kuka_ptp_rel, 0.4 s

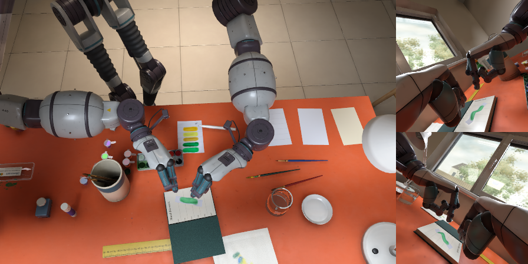R joints 25 49 -40 115 -42 -65 92, 658 -329 78, 63 -24 -74, 69 -27 67, 0, tips 30 54 100, 26 59 153, 8 54 93. L joints 72 4 -69 51 136 -49 -97, 723 -296 78, -4 -68 -74, 6 73 -68, 0, tips 30 -55 100, 26 -59 153, 8 -54 93. Torso joints 500. Camera 930 -517 997, -33 36 -87, 74 67 0

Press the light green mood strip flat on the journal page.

R: PTP_REL {A1 -2.30, A2 2.77, A3 0.92, A4 9.03, A5 1.87, A6 -5.52, A7 -3.24}
L: PTP_REL {A1 1.83, A2 6.47, A3 -0.37, A4 9.21, A5 -0.30, A6 1.29, A7 5.62}
L: SET_index({index_x 0.0, index_y -0.2, index_z -0.1})
